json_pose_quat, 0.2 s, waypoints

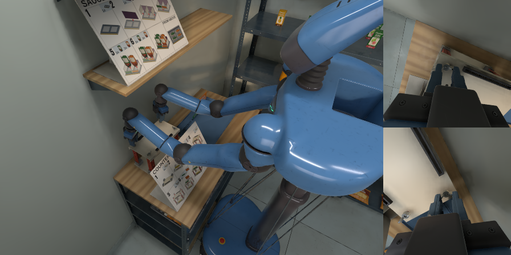R 707 -36 1049, 14 0 -99, 94 -32 13, 23. L 715 196 1047, 14 0 -99, 20 -98 3, 23. Base. Camera 53 691 1984, 35 -59 -73, -85 -53 2
{"right": {"position": [0.707, -0.036, 1.049], "rotation": [0.039, 0.810, 0.582, 0.055], "gripper": 0.023}, "left": {"position": [0.715, 0.196, 1.047], "rotation": [0.008, 0.992, 0.104, 0.068], "gripper": 0.023}, "base": [0.000, 0.000, 0.000]}

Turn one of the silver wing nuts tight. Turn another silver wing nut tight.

{"right": {"position": [0.706, -0.036, 1.049], "rotation": [0.056, 0.656, 0.751, 0.046]}, "left": {"position": [0.715, 0.196, 1.048], "rotation": [0.022, 0.940, 0.335, 0.064]}}
